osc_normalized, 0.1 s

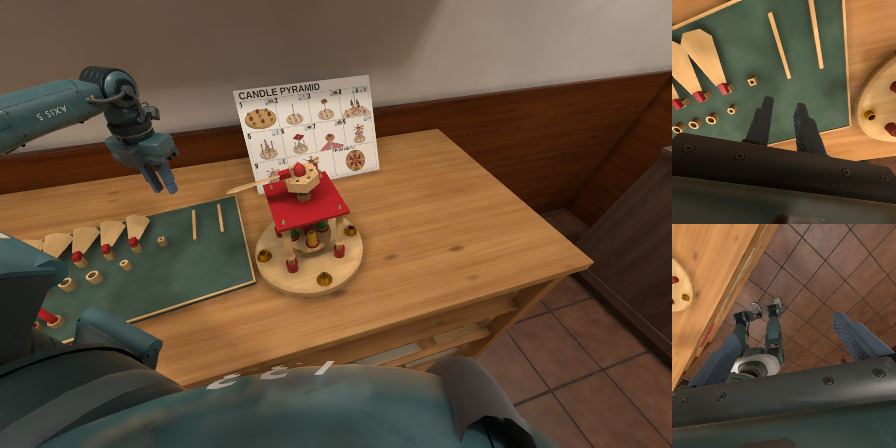R 387 -286 535, 0 0 -100, 0 -100 0, 110. L 399 572 177, -3 -1 -100, 24 -97 1, 26. Base. Head 23 46. Camera 104 31 555, 64 27 -72, 39 -92 0

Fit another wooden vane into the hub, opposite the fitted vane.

[0.000, 0.000, 0.000, 0.000, 0.000, 0.000, -1.00, -0.083, 0.104, -0.105, -0.009, 0.013, 0.141, 0.53, 0.000, 0.000, 0.000, 0.000, 0.000]
